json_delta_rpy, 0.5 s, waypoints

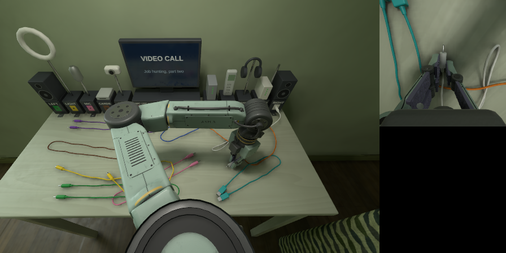R 535 -172 18, -3 4 -100, 86 52 -1, 10. Base. Head 0 50. Camera 233 0 580, 65 0 -76, 0 -100 0

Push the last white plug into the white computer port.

{"arm": {"position": {"x": 2.3, "y": 2.4, "z": 33.4}, "rotation": {"roll": 0.0, "pitch": 0.0, "yaw": 7.1}, "grip": 0.07}}
